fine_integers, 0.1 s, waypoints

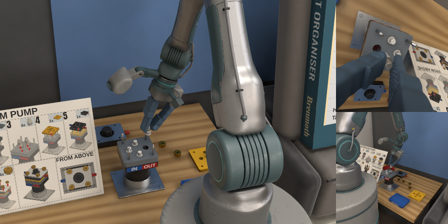R 457 99 222, -6 35 -94, -12 93 35, 10. Base. Camera -619 366 1086, 77 -24 -59, -26 -96 5
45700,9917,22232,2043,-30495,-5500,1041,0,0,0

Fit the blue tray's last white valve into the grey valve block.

46251,10431,17537,1124,-30751,-5767,869,38,-12,1
